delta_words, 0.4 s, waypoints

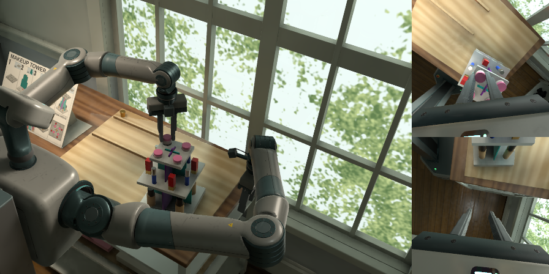R 188 1164 1061, -9 99 5, 50 0 86, 51. L -87 1079 1286, 0 100 0, 97 0 26, 31. Base. Camera 1372, 3 64 77, 100 -5 0

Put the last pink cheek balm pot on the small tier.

R right 0 L down 10 near 1 close 6 B500500500
